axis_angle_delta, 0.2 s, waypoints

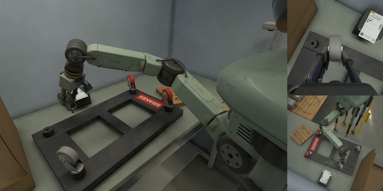R 680 492 150, 26 32 -91, 77 -64 0, 33. Base. Camera 18 380 511, 82 -29 -50, -34 -94 -1

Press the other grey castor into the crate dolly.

position: -1.2 4.9 0.3; rotation: 0.07 -0.19 0.98 3.6; gripper: 0.0
base: 0.0 0.0 0.0
